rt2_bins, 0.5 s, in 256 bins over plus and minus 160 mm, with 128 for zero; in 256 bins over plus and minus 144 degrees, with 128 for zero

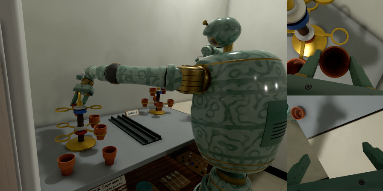R 453 -298 317, 1 0 -100, 100 0 1, 110. L 538 596 172, -32 46 -83, 83 56 0, 57. Base. Camera -361 701 408, 85 -49 -20, -49 -87 4

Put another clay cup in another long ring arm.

0 128 128 128 128 128 128 0 127 146 111 128 128 132 142 128 128 128
